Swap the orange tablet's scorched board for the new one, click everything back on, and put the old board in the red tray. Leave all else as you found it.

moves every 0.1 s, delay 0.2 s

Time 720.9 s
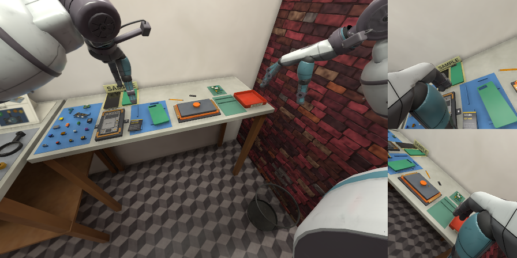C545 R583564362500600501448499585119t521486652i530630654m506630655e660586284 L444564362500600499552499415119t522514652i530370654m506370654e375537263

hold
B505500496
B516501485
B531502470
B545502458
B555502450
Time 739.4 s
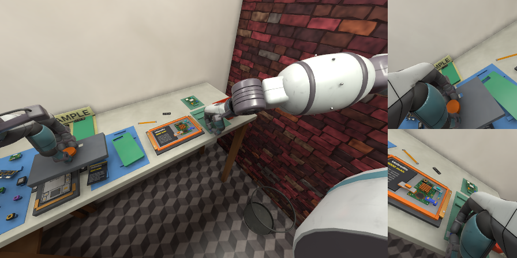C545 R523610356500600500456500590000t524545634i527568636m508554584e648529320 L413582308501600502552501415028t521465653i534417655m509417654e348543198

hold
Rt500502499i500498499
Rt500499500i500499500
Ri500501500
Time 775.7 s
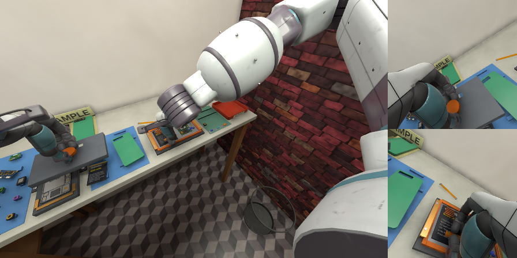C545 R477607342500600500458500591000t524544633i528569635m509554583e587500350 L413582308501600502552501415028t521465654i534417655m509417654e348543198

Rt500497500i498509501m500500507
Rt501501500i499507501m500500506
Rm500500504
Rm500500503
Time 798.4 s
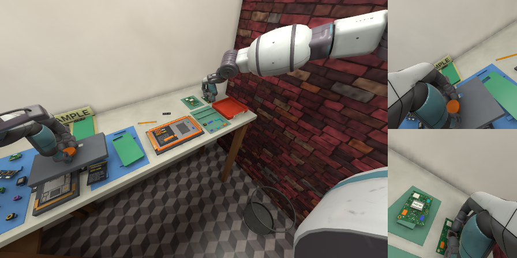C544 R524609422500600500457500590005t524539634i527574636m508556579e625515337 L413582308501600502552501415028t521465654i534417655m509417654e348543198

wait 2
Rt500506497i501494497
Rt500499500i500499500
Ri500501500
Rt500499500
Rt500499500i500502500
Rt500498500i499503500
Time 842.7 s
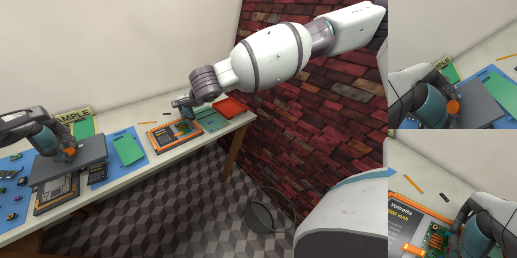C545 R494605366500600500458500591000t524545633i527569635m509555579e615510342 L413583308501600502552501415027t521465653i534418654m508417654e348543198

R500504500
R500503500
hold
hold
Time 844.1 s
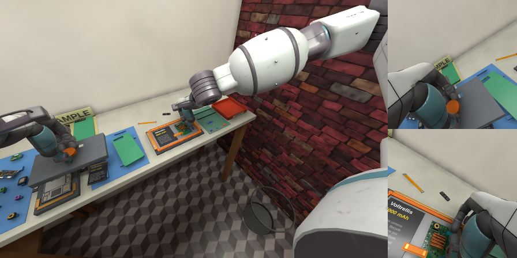C544 R494607367499600501459499591000t524545632i529569633m509556579e614511343 L413583308501600503552502415027t521465653i534418654m508417654e348543199

R500497500
R500497500e500502500
R500497499t502511495i501491495e501502500
Ri501490495
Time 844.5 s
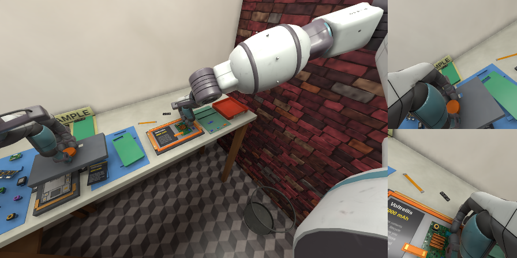C545 R494606366500600500459500591000t524545633i529568635m509556579e614510342 L413583308501600502552501415027t521465653i534418654m508417654e348543198

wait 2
R500500500
R500501500
hold
R500501500
hold
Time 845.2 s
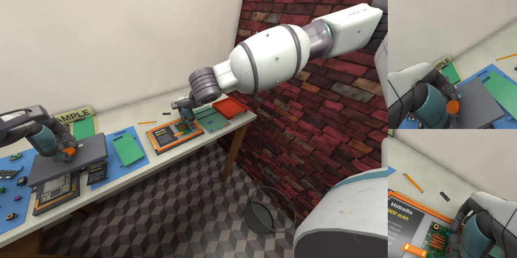C545 R494606366500600500459500591000t524546634i528568636m509556579e614510343 L413582308501600502552501415027t521465653i534418654m508417654e348543198

hold
Rt501506497i500495497
Rt500499500i500499500
Ri500501500
hold
Rt500499500i500502500
R500501500t500498500i500503500
Rt500494500i500507500m500500501
Rt500493500i498508501m500499506
Rt500496500i498507501m500500507
Rt500501500i498505501m500500507
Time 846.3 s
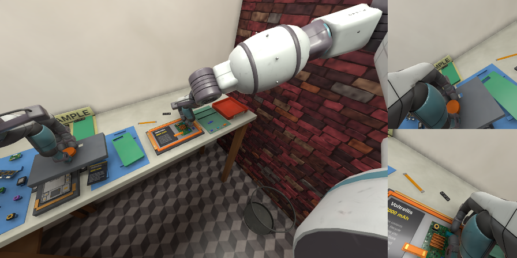C545 R494606366500600500459500591004t524540634i528574635m509556580e614511343 L413582308501600502552501415027t521465653i534418654m508417654e348543198

Ri499500500m500500507
Ri500498500m500499506
R501498500m500499505
R502495500
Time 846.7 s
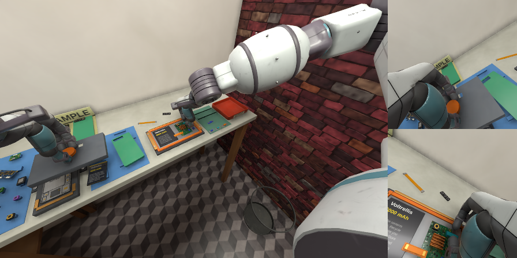C545 R494606366500600500459500591005t524541634i526577636m509555590e614511343 L413582308501600502552501415027t521465653i534418654m508417654e348543198

R506491500
R513488500
R523488501
R533489502 Lt502490498m501505499
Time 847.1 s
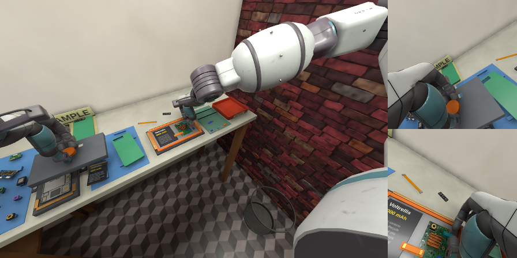C545 R496604366500600500459500591004t524541634i527576636m509554593e616510341 L413583308501600502552501415027t521465653i534418654m508417654e348543198

R541494503
R544501503500499500500
R540507503
R532510502
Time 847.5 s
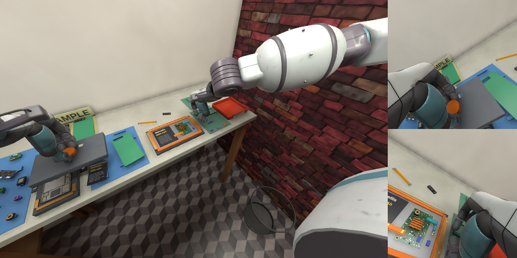C545 R511600367500600500459500591004t524541634i527576636m509554593e632516332 L413582308501600503552501415028t521466653i534418654m509417655e348543198

R522510501
R512508501
R506506501
hold
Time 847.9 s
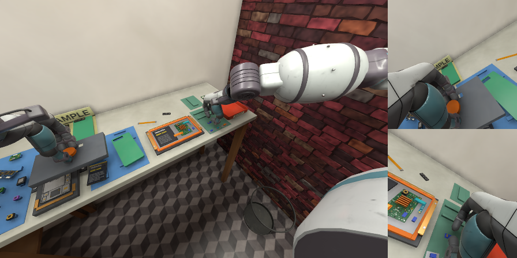C545 R523604368500600500458500591004t524541634i527576636m509554593e647530321 L413582308501600503552501415028t521466653i534418654m509418655e348543198

hold
hold
R499502501500499500500
R498504503500497500500
R498506505500496500500
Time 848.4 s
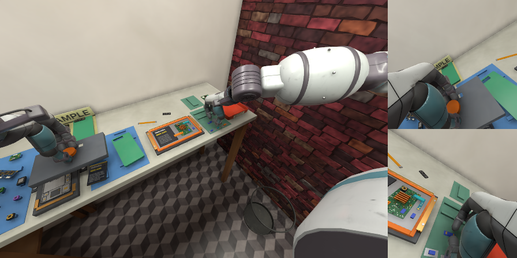C545 R524605368500600500458500591004t524541634i527576636m509554593e648531320 L413582308501600502552501415028t521466653i534418654m509418655e348543198

R498508507500495500500
R498508506500496500500
R499508503500497500500
R500506501
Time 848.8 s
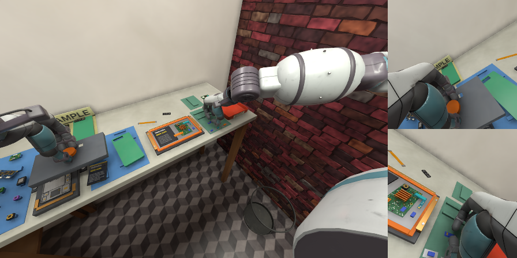C545 R523608370500600500452500588004t524541634i527576636m509554593e647531321 L413582308501600502552501415028t521466653i534418654m509418655e348543198

R500504500
hold
R500501500
Ri500499500
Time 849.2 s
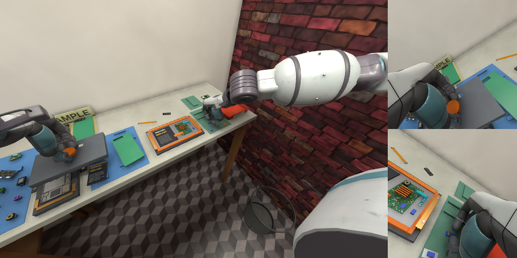C545 R523610371500600500451500587004t524541634i527576636m509554593e647531321 L413582308501600502552501415028t521466653i534418654m509418655e348543198

hold
Rt500501500i500498500
Rt500504499i500495500
Rt500505499
Rt500504500i500495500
Rt500503500i500495500
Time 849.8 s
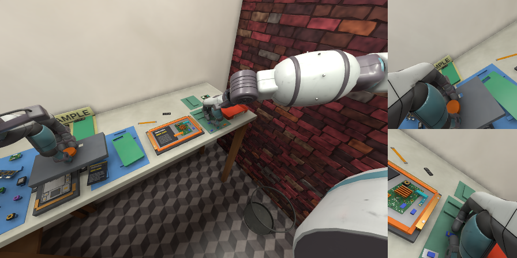C545 R523610371500600500451500587000t524544633i527571635m509554593e647531321 L413582308501600502552501415028t521466653i534418654m509418655e348543198

Rt500503500i500495500
Rt500500499i500499499
Rt501502498i501498498m500500498
Rt501505497i501496497m500499496
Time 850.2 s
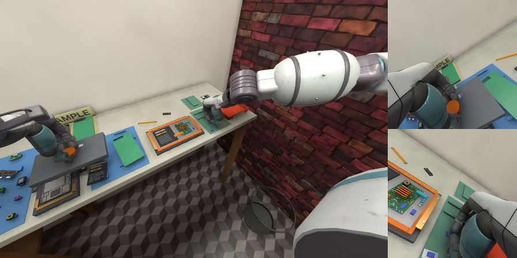C545 R523610371500600500451500587000t524545634i527568636m509554593e647531321 L413582308501600502552501415028t521466653i534418654m509418655e348543198

hold
Ri501495498m500500496
Rm500500496
R500499500m500500496
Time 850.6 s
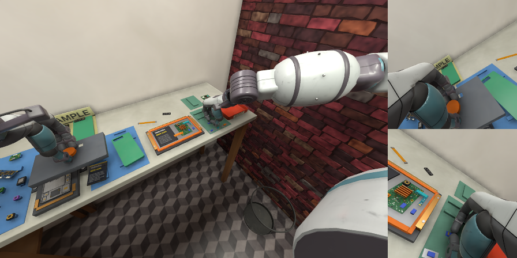C545 R523610371500600500451500587000t524545633i528569635m509554588e647531321 L413582308501600502552501415028t521466653i534418654m509418655e348543198

R499496500m500500496
R498492499
R496486497t500506497m500500496
R492482495500501500500
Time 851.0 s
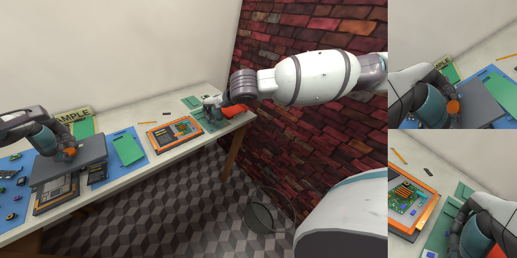C545 R523609371500600500451500587000t524545633i528568635m509554584e647531321 L413582308501600502552501415028t521466653i534418654m509418655e348543198

R484481490499502500500e487486511
R475484484500503500500m500501498
R467492478500504500500
R464498476500504500500
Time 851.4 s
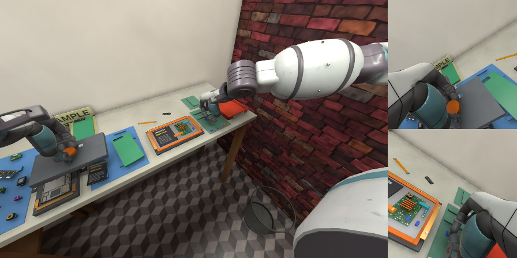C545 R516601366500600500453500588000t524545633i528569636m509554580e641525325 L413583308501600502552501415028t521466653i534418654m509418655e348543198

R467504478500503500500
R474508483500503500500
R484509489
R491507494
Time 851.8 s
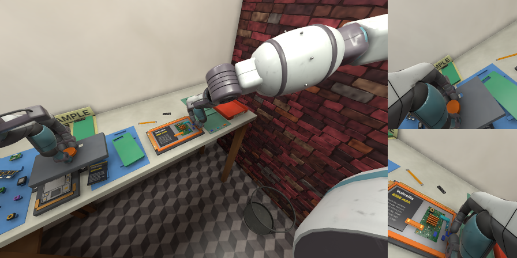C545 R503602357500600500458500591000t524545633i528569636m509555579e625513337 L413583308501600502552501415028t521466653i534418654m509418655e348543198

hold
hold
R500500500
hold
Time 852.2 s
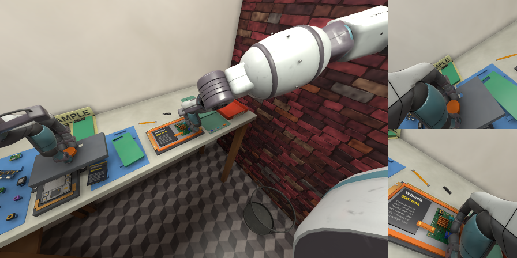C545 R500604356500600500459500591000t524545633i528569636m509555579e621511339 L413583308501600502552501415028t521466653i534418654m509418655e348543198

hold
R501501500
R501502500
R501505500500501500500
R501506500
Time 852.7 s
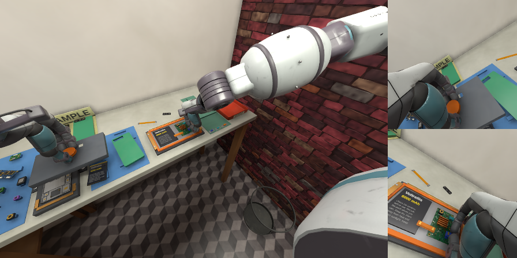C545 R500605356500600500458500591000t524545633i528569636m509555579e621512339 L413583308501600502552501415028t521466653i534418654m509418655e348543198

R501505500
R500504500
hold
hold
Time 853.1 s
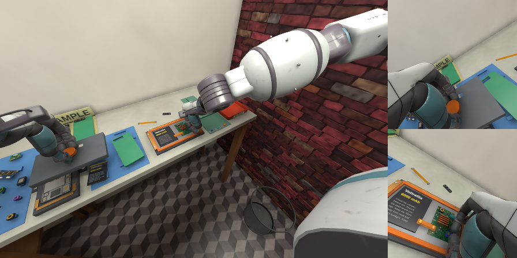C545 R500606356500600500459500591000t524545633i528568635m509555579e621512339 L413583308501600502552501415028t521466653i534418654m509418655e348543198

hold
R501505500t502509496i501492496m500501500
R501508500t502511495i501490495
R501512500
R501516499
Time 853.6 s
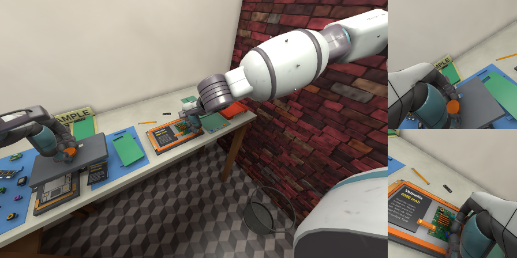C544 R500607356500600500459500591000t524545633i528569635m509556579e621513339 L413583308501600503552501415028t521466653i534418654m509418655e348543198

R501518499
R501519499
R501516500
R501511500
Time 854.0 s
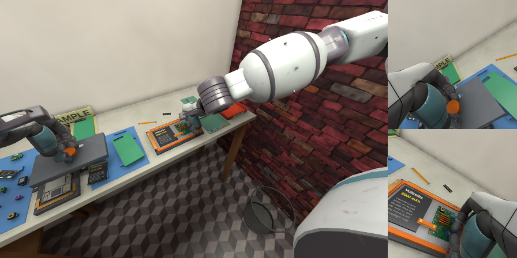C544 R500607356499600501459499591000t524545631i527569633m509556579e620513340 L413583308501600503552502415028t521466653i534418654m509418655e348543199

R501505500
R501499499e501500499
R500498499e501501500
R500497500
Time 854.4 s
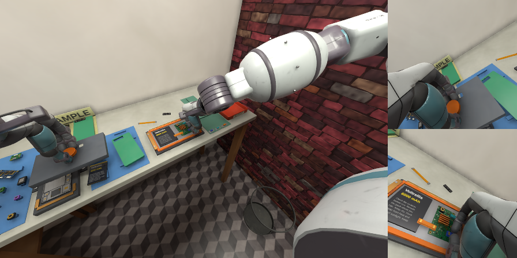C544 R500607356500600500459500591000t524545633i527569635m509556579e621512339 L413583308501600502552501415028t521466653i534418654m509418655e348543198

R500497500
Ri502490494
hold
hold
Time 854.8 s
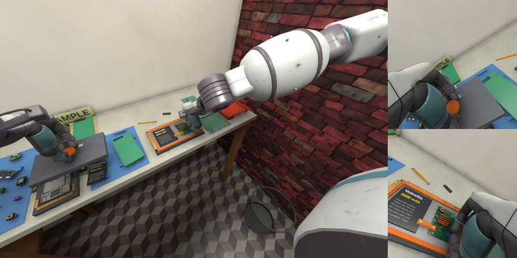C545 R500606355500600500459500591000t524545634i527568636m509556579e621513339 L413582308501600502552501415028t521466653i534418654m509418655e348543198

R500500500 Lt500490498i499504499m499505497
R500501500
hold
R500501500
hold
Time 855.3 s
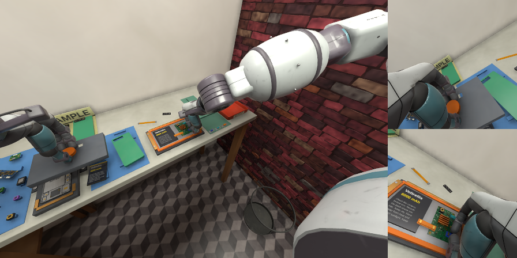C545 R500606356500600500459500591000t524545634i527568636m509556579e621513339 L413582308501600502552501415028t521466653i533418654m508418653e348543198

hold
Rt501506497i501495497
Rt500499500i500499500
Ri500501500
Rt500499500
Rt500498500i500502500
Ri500502500
Rt500494500i499505500
Rt500494500
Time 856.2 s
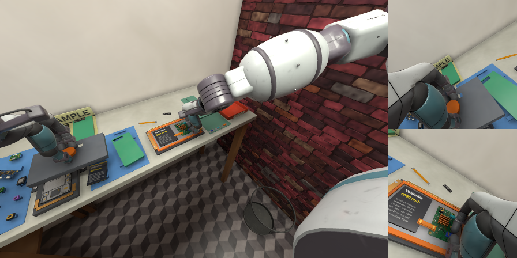C545 R500606356500600500459500591000t523544633i527570635m509556579e621513339 L413582308501600502552501415028t521466653i533418654m508418653e348543198

Rt500496500i499504500m500499503
Rt501501500m500499507
Rm500500507
R500501500m500500508
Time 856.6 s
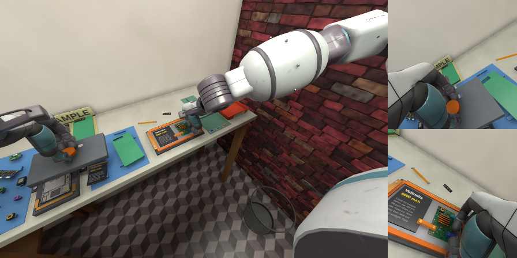C545 R500607356500600500459500591005t524539633i527575636m509555582e621513339 L413582308501600502552501415028t521466653i533418654m508418653e348543198

R501499500t500501500m500500507
R502495500t500501500
R507491501
R514488502 Lm501504499
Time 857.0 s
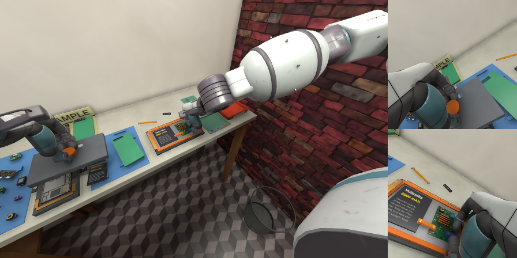C545 R501606355500600500459500591003t524541633i526575635m509555591e621513339 L413582308501600502552501415028t521466653i533418654m508418653e348543198

R523488504m499500501
R532489506
R540493507
R546497508
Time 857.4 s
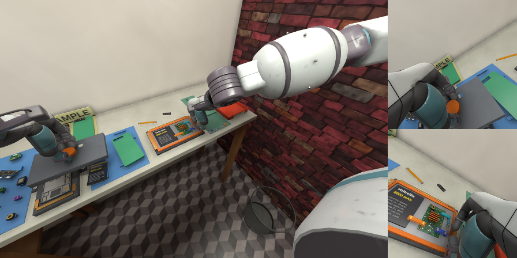C545 R508601357500600500459500591003t524541633i526575635m508555592e629515334 L413583308501600503552501415028t521466653i533418654m509417654e348543198

R547502509499499500500
R545505509
R539508507
R531510505
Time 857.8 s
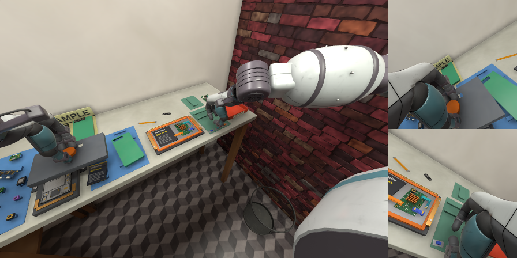C545 R527600360499600499458500591003t524542633i526575635m508555593e651534317 L413582308501600503552501415028t521466653i533418654m509417654e348543198

R521509504
R513508503
R506505502
hold
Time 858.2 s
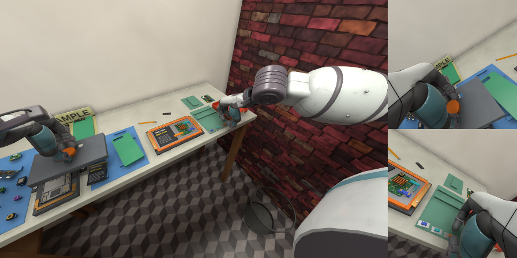C545 R540604363500600499458500591003t524542633i526575635m508555593e661556300 L413582308501600503552501415028t521466653i533418654m509417654e348543198

R500500500
hold
hold
R499502502500498500500e500497501
R499503504501496500500e499495501
